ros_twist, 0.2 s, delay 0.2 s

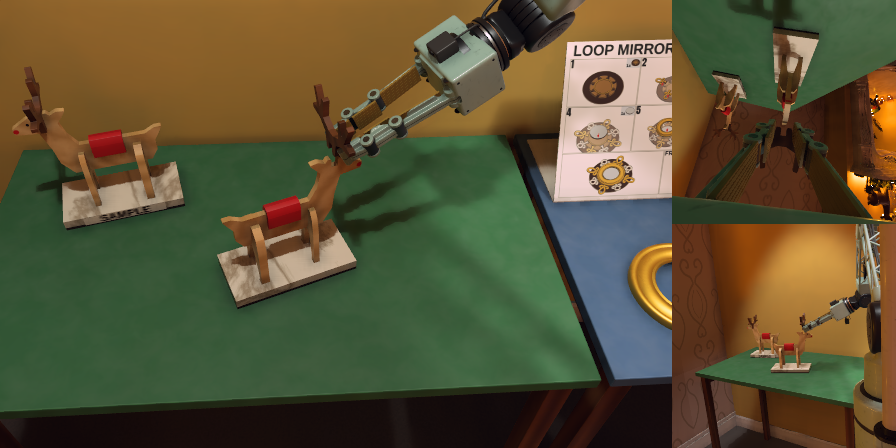R 639 -575 250, 85 31 -43, -34 94 0, 34. Camera 713 158 856, -5 -68 -73, -100 7 1

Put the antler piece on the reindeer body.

twist: {linear: {x: 0.000, y: 0.000, z: 0.000}, angular: {x: 0.00, y: 0.00, z: 0.00}}
gripper: {position: 0.025}
